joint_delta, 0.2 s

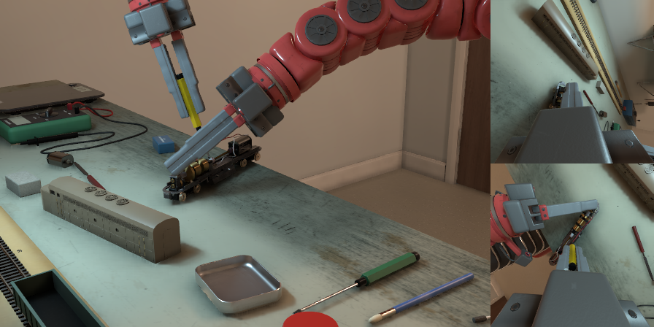R joints -9 33 20 -10 5 -25 -86, 591 -251 949, -15 30 -94, 78 -55 -30, 10. L joints -28 9 -10 15 -48 -13 110, 654 -185 899, 79 -22 -57, 43 -45 78, 0. Torso joints 829. Camera 991 447 1140, -54 -78 -32, -82 58 -3

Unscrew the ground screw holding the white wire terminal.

R483500511501494499601491 L501501500499501500500500
